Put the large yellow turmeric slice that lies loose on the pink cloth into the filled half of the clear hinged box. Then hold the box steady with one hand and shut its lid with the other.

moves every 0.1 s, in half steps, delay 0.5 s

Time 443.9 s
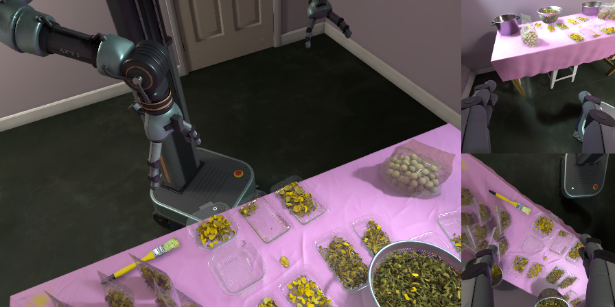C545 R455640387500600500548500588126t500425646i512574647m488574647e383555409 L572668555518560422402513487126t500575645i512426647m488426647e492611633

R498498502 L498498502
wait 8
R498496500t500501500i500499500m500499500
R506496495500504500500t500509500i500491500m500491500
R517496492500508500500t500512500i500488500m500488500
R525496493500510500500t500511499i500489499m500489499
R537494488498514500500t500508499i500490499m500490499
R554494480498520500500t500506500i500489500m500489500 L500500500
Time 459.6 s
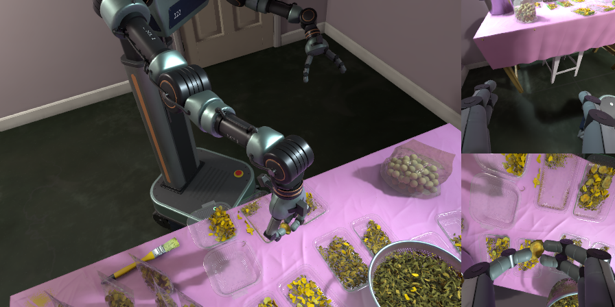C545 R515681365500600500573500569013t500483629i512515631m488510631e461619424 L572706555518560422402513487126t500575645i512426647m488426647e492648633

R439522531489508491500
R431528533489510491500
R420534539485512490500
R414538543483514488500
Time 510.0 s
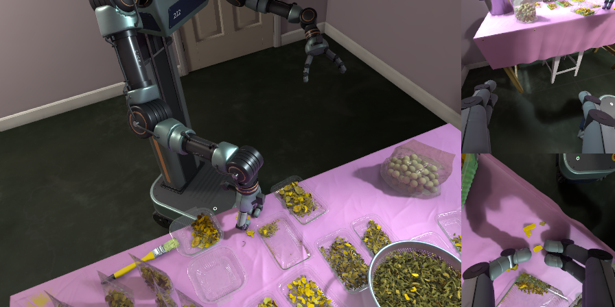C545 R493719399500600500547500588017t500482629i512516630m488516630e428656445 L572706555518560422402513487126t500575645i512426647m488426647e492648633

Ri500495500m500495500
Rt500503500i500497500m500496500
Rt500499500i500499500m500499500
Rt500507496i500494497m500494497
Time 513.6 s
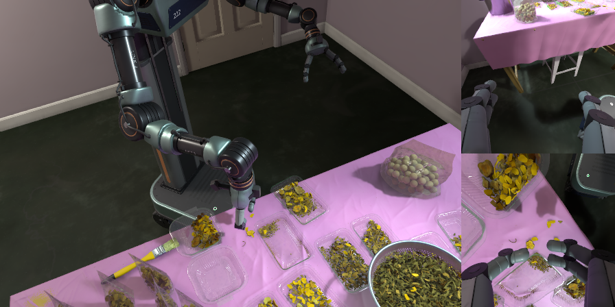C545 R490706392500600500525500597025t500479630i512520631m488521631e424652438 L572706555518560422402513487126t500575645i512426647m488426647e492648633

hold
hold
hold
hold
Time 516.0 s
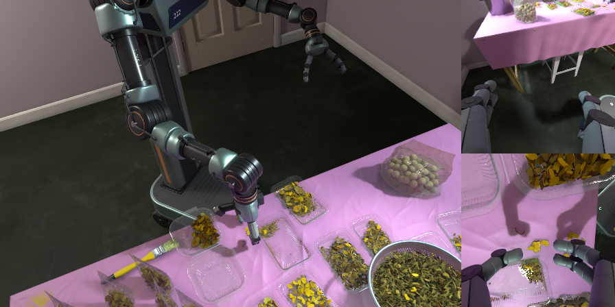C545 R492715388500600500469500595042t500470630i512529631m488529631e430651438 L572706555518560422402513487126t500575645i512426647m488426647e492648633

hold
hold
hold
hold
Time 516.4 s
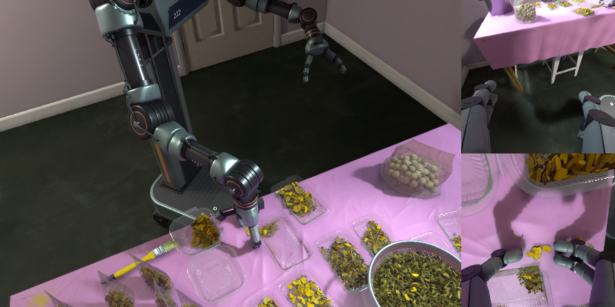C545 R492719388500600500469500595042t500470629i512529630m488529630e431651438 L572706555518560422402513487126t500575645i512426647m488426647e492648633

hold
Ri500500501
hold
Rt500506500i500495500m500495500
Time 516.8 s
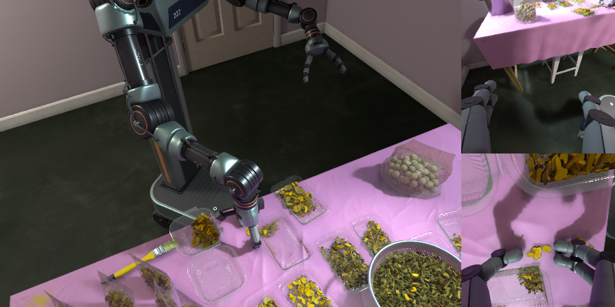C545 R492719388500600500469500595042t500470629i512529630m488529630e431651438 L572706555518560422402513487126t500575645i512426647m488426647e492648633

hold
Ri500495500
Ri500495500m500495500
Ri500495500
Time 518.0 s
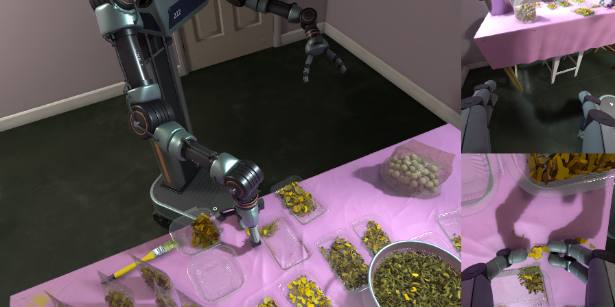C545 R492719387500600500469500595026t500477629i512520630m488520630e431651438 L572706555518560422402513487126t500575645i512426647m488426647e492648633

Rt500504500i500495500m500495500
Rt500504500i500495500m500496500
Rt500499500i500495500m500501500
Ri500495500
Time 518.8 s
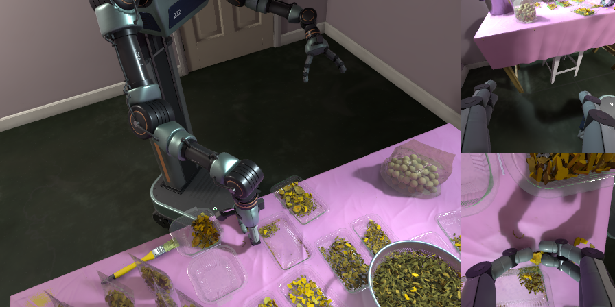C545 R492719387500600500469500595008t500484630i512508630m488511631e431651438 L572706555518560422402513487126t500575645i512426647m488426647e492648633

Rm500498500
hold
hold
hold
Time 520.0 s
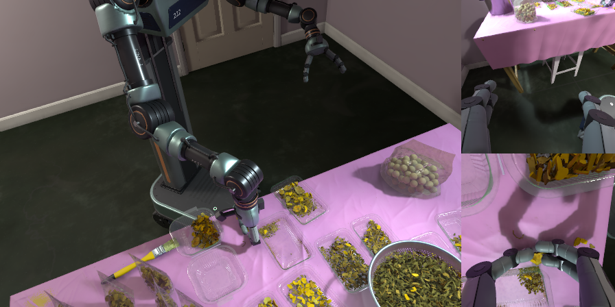C545 R492719387500600500469500595006t500485629i512505630m488512630e431651438 L572706555518560422402513487126t500575645i512426647m488426647e492648633

hold
hold
hold
hold
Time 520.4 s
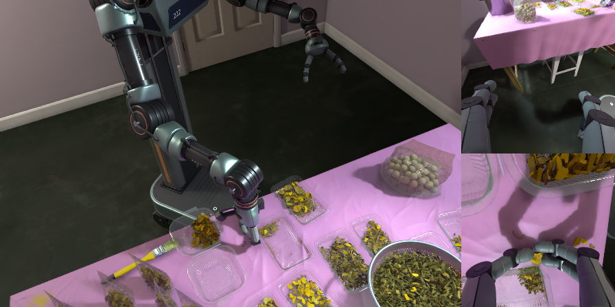C545 R492719387500600500469500595006t500485629i512505630m488512630e431651438 L572706555518560422402513487126t500575645i512426647m488426647e492648633

hold
hold
R498500502
R496498502
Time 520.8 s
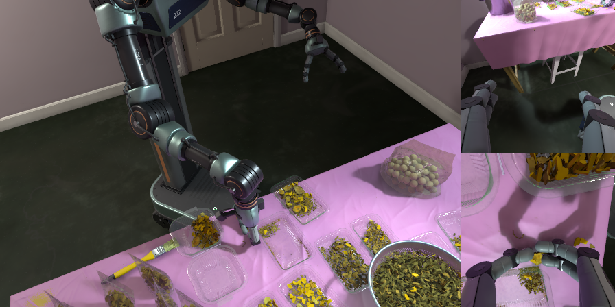C545 R492719387500600500469500595006t500485629i512505630m488512630e431651438 L572706555518560422402513487126t500575645i512426647m488426647e492648633

R492494501
R488488501
R490480501t500502499i500499500
R492472501
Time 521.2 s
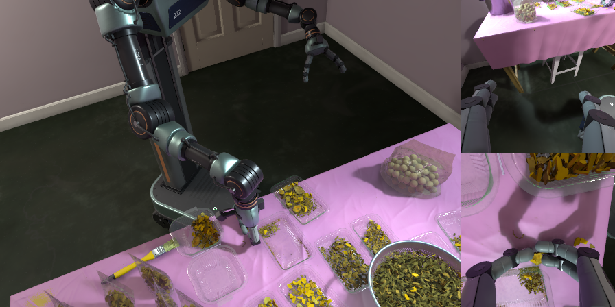C545 R492719387500600500469500595006t500485629i512505630m488512630e431651438 L572706555518560422402513487126t500575645i512426647m488426647e492648633

R494462501t500504500m500497500
R492458501t500505501i500500501m500495501
R474466497t500505501
R451480495t500505500m500496500
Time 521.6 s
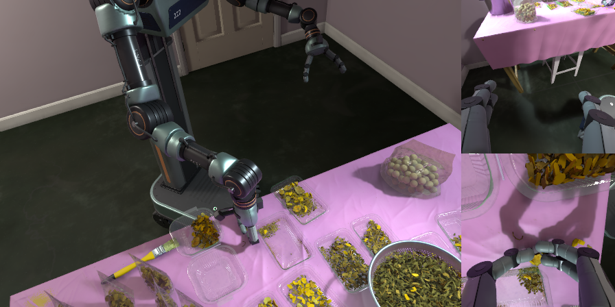C545 R491718388500600500469500595004t500486629i512505630m488510630e429651438 L572706555518560422402513487126t500575645i512426647m488426647e492648633

R437492497t500501499i500499499m500499499
R453496497t500501499m500499499
R480498498m500499499
hold
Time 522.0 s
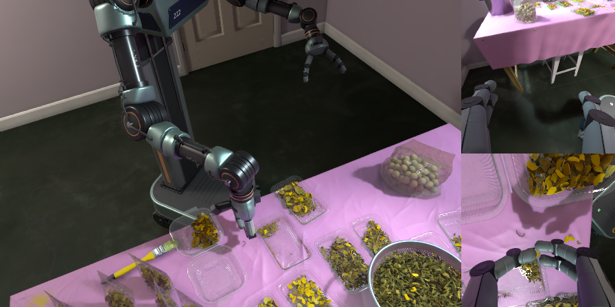C545 R489711388500600500469500595000t500490629i512504630m488508631e426651437 L572706555518560422402513487126t500575645i512426647m488426647e492648633

hold
hold
hold
hold
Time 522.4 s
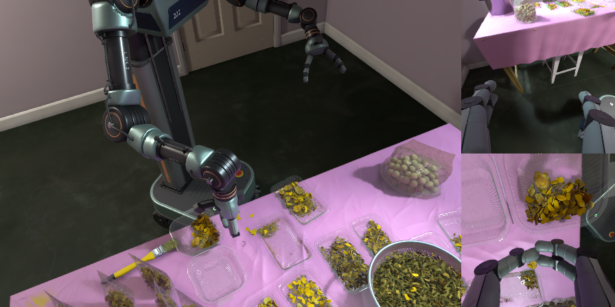C545 R479708387500600500469500595000t500493629i512504630m488505630e415650434 L572706555518560422402513487126t500575645i512426647m488426647e492648633

hold
hold
hold
hold
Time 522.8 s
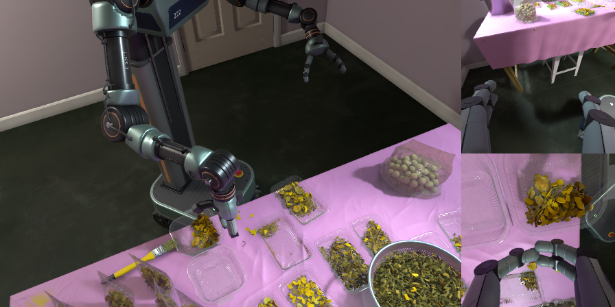C545 R479708387500600500469500595000t500493629i512504630m488504630e414649433 L572706555518560422402513487126t500575645i512426647m488426647e492648633

hold
hold
hold
hold
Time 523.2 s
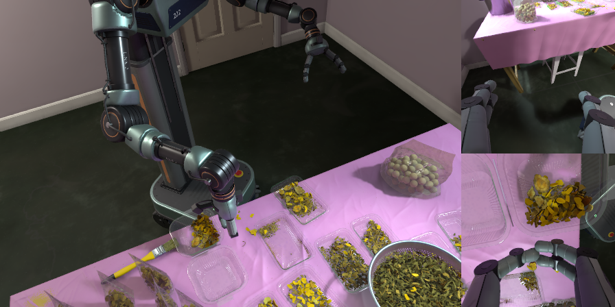C545 R478708387500600500469500595000t500493629i512504630m488504630e414649433 L572706555518560422402513487126t500575645i512426647m488426647e492648633

R517498506500496500500t500500499m500500499
R537498512500492500500t500494501i500506501m500506501
R556498516500490500500t500487501i500514501m500515501
R566498517500490500500t500484502i500518500m500517500
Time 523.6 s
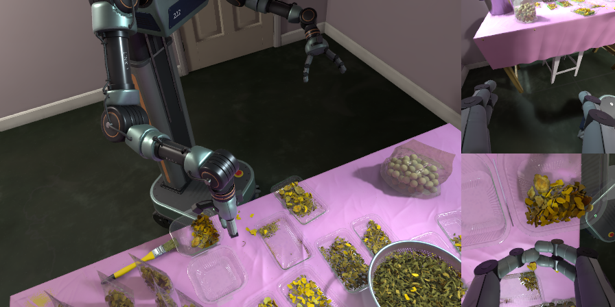C545 R479708387500600500469500595000t500493629i512504630m488504630e414649433 L572706555518560422402513487126t500575645i512426647m488426647e492648633

R570498519500488500500t500489500m500513500
R568498519500488500500
R564498517498488500500t500498499
R560502516498488498500
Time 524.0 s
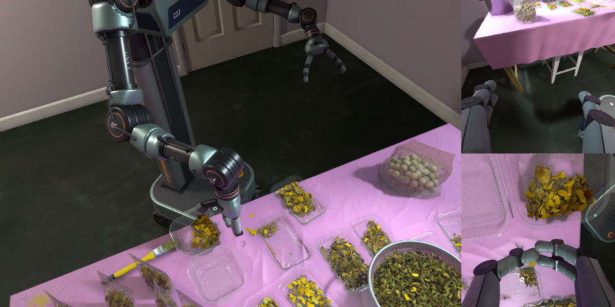C545 R482708388500600500466500594000t500492629i512505630m488506630e419650435 L572706555518560422402513487126t500575645i512426647m488426647e492648633

R537514510500492498500
R515526504
R500532502
R496528502
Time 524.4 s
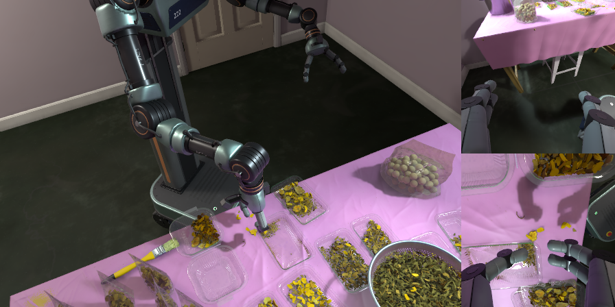C545 R497708391499600501459499591028t500477630i512522630m488522631e434651439 L572706555518560422402513487126t500575645i512426647m488426647e492648633

R493520509
R488512517
R484502524
R481498528
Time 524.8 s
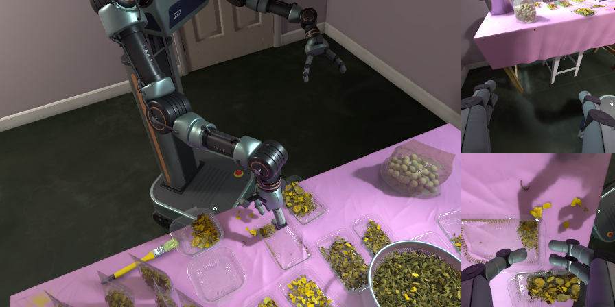C545 R507712394500600500453500588030t500476629i512523630m488523631e443650441 L572706555518560422402513487126t500575645i512426647m488426647e492648633

R477498531
R475500533
R475500533
R475498533
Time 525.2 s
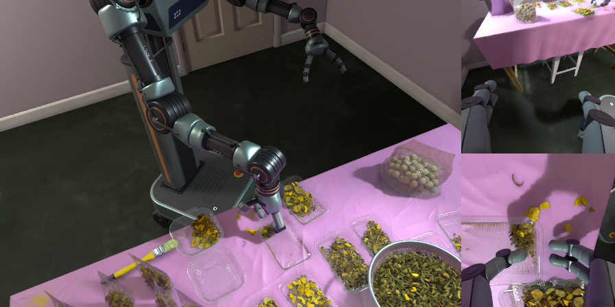C545 R505717395500600500453500588030t500476629i512523630m488523631e442651443 L572706555518560422402513487126t500575645i512426647m488426647e492648633

R475498533
R475498533
R481498526
R488498515
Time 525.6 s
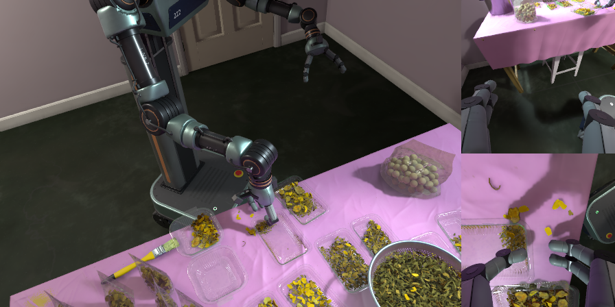C545 R501717402500600500453500588030t500476629i512523630m488523631e435655447 L572706555518560422402513487126t500575645i512426647m488426647e492648633

R493500507
hold
hold
R498498500
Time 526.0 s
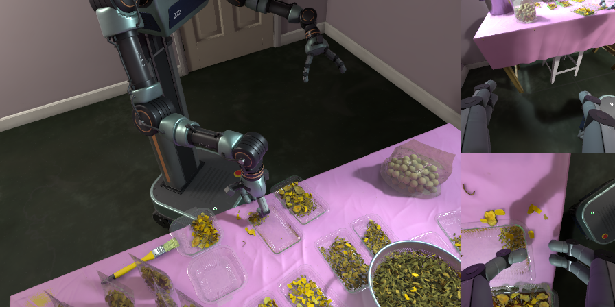C545 R496717409500600500453500588030t500476629i512523630m488523631e428659451 L572706555518560422402513487126t500575645i512426647m488426647e492648633

hold
hold
hold
R501494494
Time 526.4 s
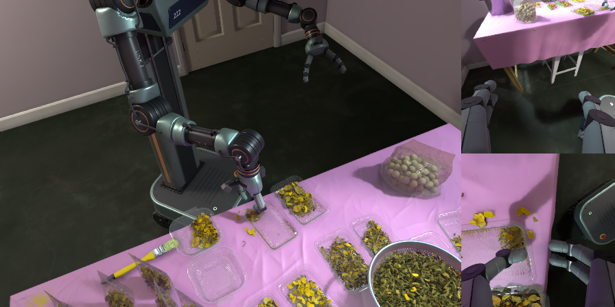C545 R495717411500600500453500588030t500476629i512523630m488523631e426660453 L572706555518560422402513487126t500575645i512426647m488426647e492648633

R507488487
R507472489
R501460494500502500500
R491462493500510498500
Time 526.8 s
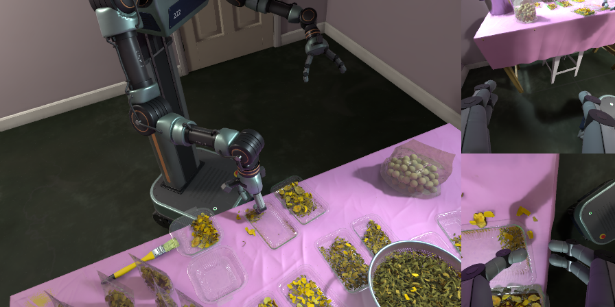C545 R495717411500600500453500588030t500476629i512523630m488523631e426660453 L572706555518560422402513487126t500575645i512426647m488426647e492648633

R481474488500520496500
R472484483498528496500
R470490481497532494500
R470492481499534494500
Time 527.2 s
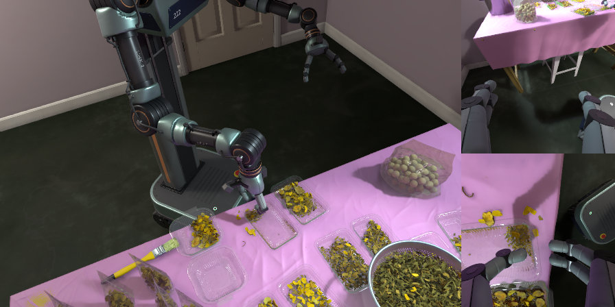C545 R496714410500600500453500588030t500476629i512523630m488523631e428659451 L572706555518560422402513487126t500575645i512426647m488426647e492648633

R472494481499534494500
R470494483497534494500
R470492481497536494500
R470492481497536494500
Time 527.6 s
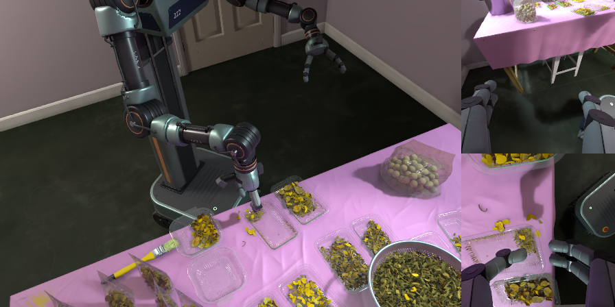C545 R492708407502600499465502594030t500476629i512523630m488523631e423658447 L572706555518560422402513487126t500575645i512426647m488426647e492648633

R470492481497534492500
R470492481499534492500
R468492481499534494500
R470492481497534494500
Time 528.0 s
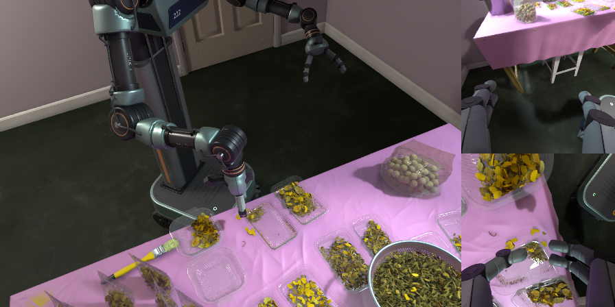C545 R486707403506600496491504599030t500476629i512523630m488523631e414656443 L572706555518560422402513487126t500575645i512426647m488426647e492648633

R470494481497536494500
R470494481497536494500
R470492481497534494500
R470492481499534494500
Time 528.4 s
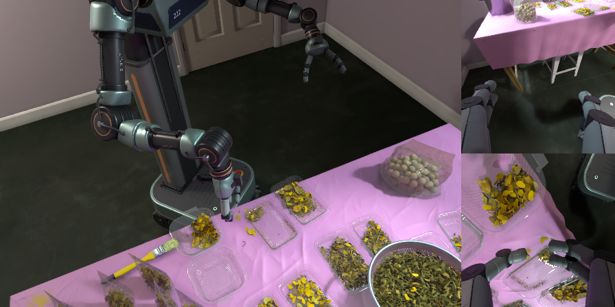C545 R480705398510599493518505598030t500476629i512523630m488523631e404652439 L572706555518560422402513487126t500575645i512426647m488426647e492648633

R472492483499534494500
R470492481497534494500
R470492481497534494500
R470492481497534492500
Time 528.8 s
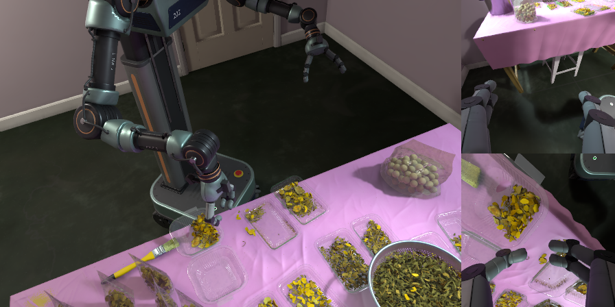C545 R474704394511599488543506590030t500476629i512523630m488523631e395647435 L572706555518560422402513487126t500575645i512426647m488426647e492648633

R470492483497534492500
R470492483497534494500
R472492483499532494500
R478494486500526496500
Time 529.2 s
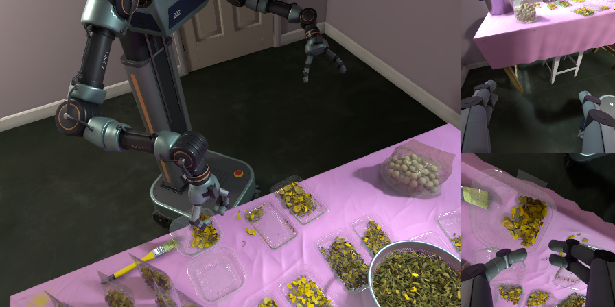C545 R468703390512598484565504576030t500476629i512523630m488523631e388640430 L572706555518560422402513487126t500575645i512426647m488426647e492648633

R485496492500518498500
R492496497498510498500
hold
R498498500500500500500
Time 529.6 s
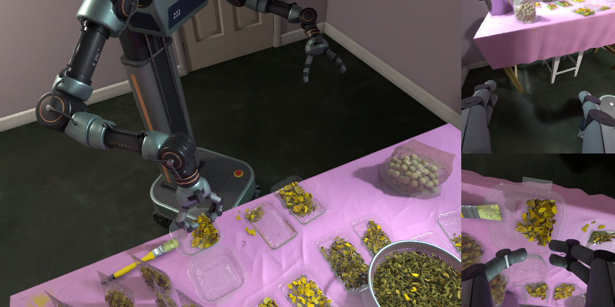C545 R462701385512597479582502557030t500476629i512523630m488523631e381631426 L572706555518560422402513487126t500575645i512426647m488426647e492648633

hold
hold
hold
hold
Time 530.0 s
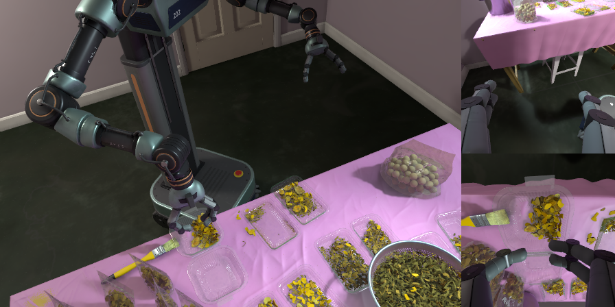C545 R458701383511597477590500544030t500476629i512523630m488523631e379626424 L572706555518560422402513487126t500575645i512426647m488426647e492648633

hold
hold
hold
hold
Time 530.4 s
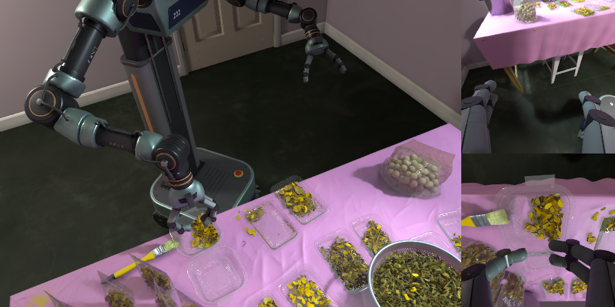C545 R458701383511597477590500544030t500476629i512523630m488523631e379626424 L572706555518560422402513487126t500575645i512426647m488426647e492648633

hold
hold
hold
hold
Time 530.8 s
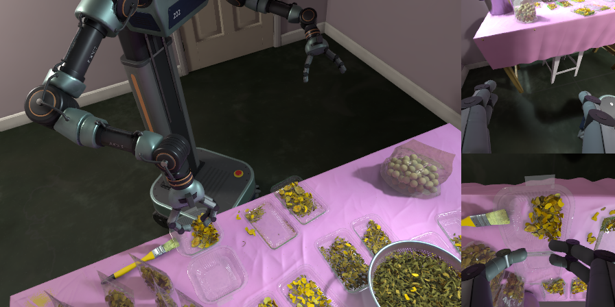C545 R458701383511597477590500544030t500476629i512523630m488523631e379626424 L572706555518560422402513487126t500575645i512426647m488426647e492648633

hold
hold
Rt500494504i500506504m500506504
Rt500473511i500527512m500527512
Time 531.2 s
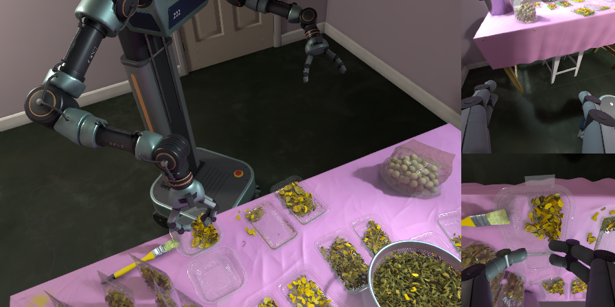C545 R458701383511597477590500544030t500476629i512523630m488523631e379626424 L572706555518560422402513487126t500575645i512426647m488426647e492648633

Rt500446507i500556509m500556508
Rt500437494i500566495m500565495
Rt500450485i500552485m500551485
Rm500527487
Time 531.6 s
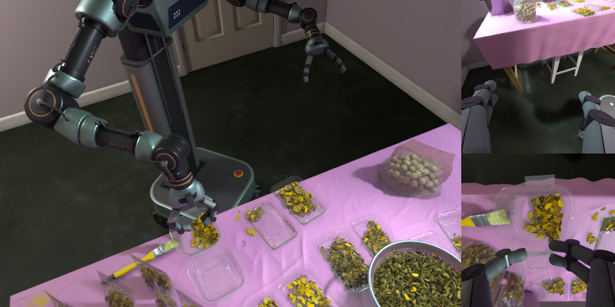C545 R458701383511597477590500544030t500476629i512523630m488523631e379626424 L572706555518560422402513487126t500575645i512426647m488426647e492648633

Rt500489493m500511493
Ri500503498
hold
hold
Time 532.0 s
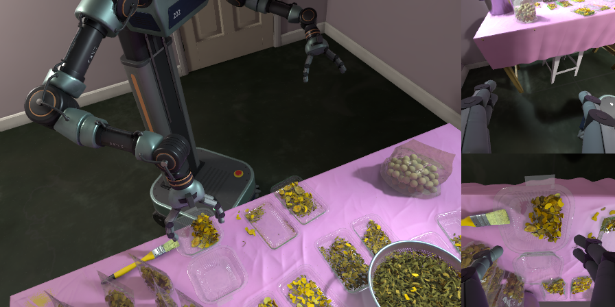C545 R458701383511597477590500544126t500425639i512575642m488575642e379626424 L572706555518560422402513487126t500575645i512426647m488426647e492648633

hold
hold
hold
hold
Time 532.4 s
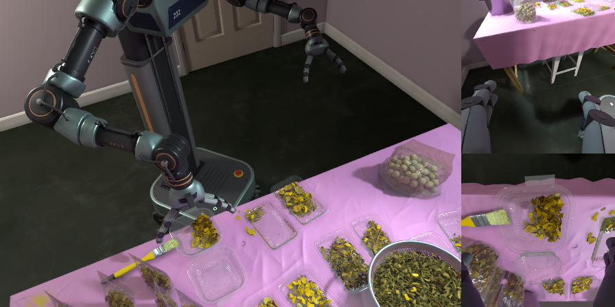C545 R458701383511597477590500544126t500399626i512601629m488602629e379626424 L572706555518560422402513487126t500575645i512426647m488426647e492648633

hold
hold
hold
hold
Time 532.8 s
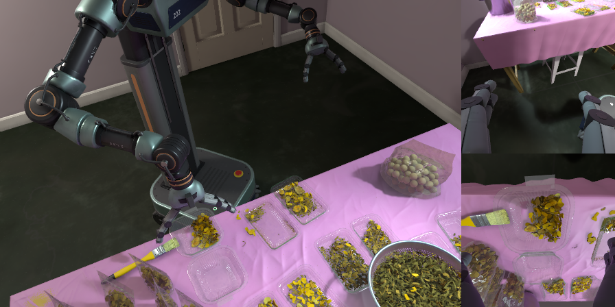C545 R458701383511597477590500544126t500398626i512602629m488602629e379626424 L572706555518560422402513487126t500575645i512426647m488426647e492648633

hold
hold
hold
hold
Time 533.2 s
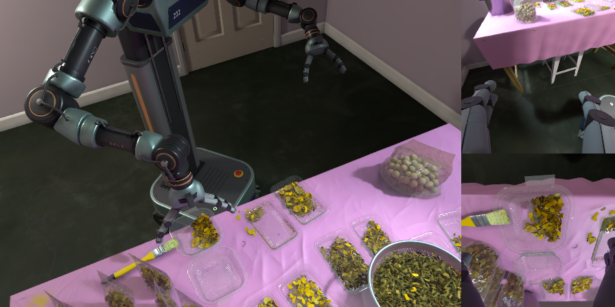C545 R458701383511597477590500544126t500398626i512602629m488602629e379626424 L572706555518560422402513487126t500575645i512426647m488426647e492648633

R498502502t500502502i500497502m500497502
R498508502t500511510i500488508m500488508
R496512500t500512510i500487508m500487508
R496516500t500513510i500488508m500488508
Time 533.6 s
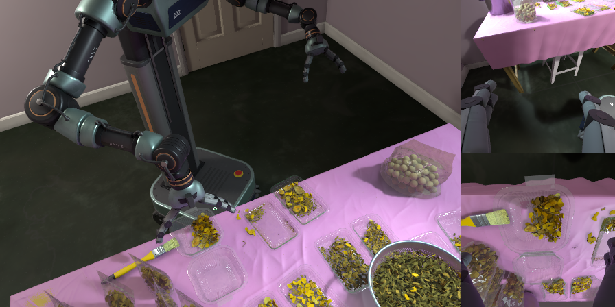C545 R458701383511597477590500544126t500398626i512602629m488602629e379626424 L572706555518560422402513487126t500575645i512426647m488426647e492648633

R494518501t500513509i500490506m500490506
R496516500t500506504m500494504
R496516500t500504503i500494504m500495504
R496516500t500503502i500496503m500496503
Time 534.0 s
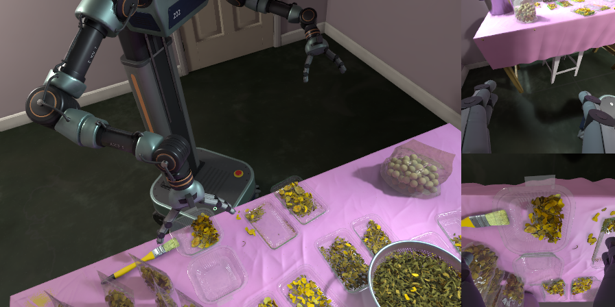C545 R458702383511597477590500544126t500401629i512598632m488598632e379627424 L572706555518560422402513487126t500575645i512426647m488426647e492648633

R496516502t500499500i500499501m500499501
R498516500t500508503i500494502m500492503
R500514500t500502501i500498501m500498501
R500510500t500507503i500494503m500493503
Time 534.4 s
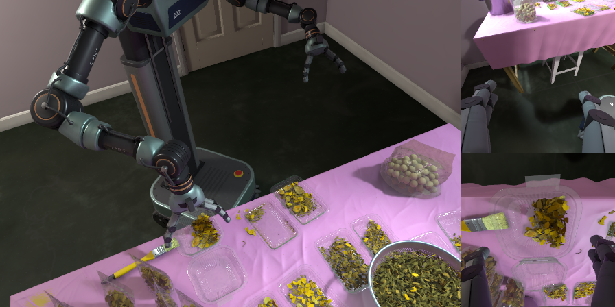C545 R457706383511597477590500544126t500416640i512584640m488584640e380630427 L572706555518560422402513487126t500575645i512426647m488426647e492648633

R498506502t500513505i500489505m500488505
Rt500497499i500502499m500501499
R498498502500502500500i500505498m500505497
Rt500493497m500506497
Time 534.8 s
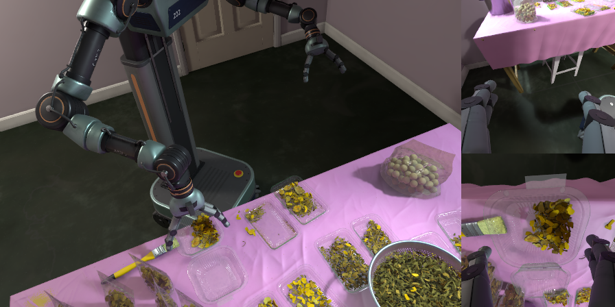C545 R457710383511597477590500544126t500419642i512580643m488580643e381634429 L572706555518560422402513487126t500575645i512426647m488426647e492648633

Rt500497499
R498498500t500500499m500501500
Rt500501500
Rt500505502i500498501
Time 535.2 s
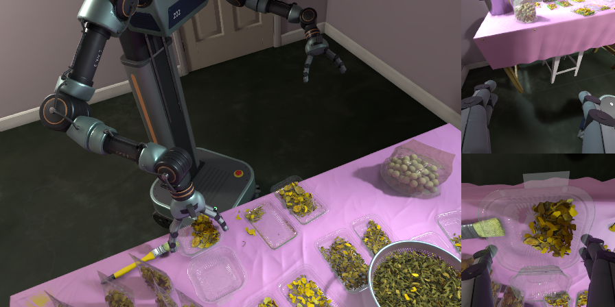C545 R457711383511597477590500544126t500424644i512575645m488575646e381635430 L572706555518560422402513487126t500575645i512426647m488426647e492648633

Rt500506504i500494503m500496503
Rt500504503
Rt500503502i500495502m500495503
Rt500498499i500501500m500493502
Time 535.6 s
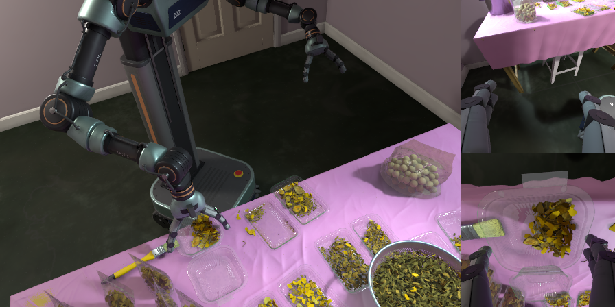C545 R457711383511597477590500543126t500418642i512580643m488580643e381635430 L572706555518560422402513487126t500575645i512426647m488426647e492648633

Rm500493501
Rt500503501i500498501m500498501
Rt500510504i500494502m500498502
Rt500514505i500491503m500495503
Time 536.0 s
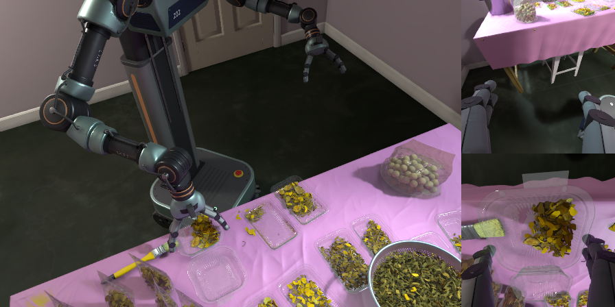C545 R457711383511597477590500543126t500423645i512576645m488578645e381635430 L572706555518560422402513487126t500575645i512426647m488426647e492648633

Ri500493502m500492503
Rt500512504i500492503m500489502
hold
hold
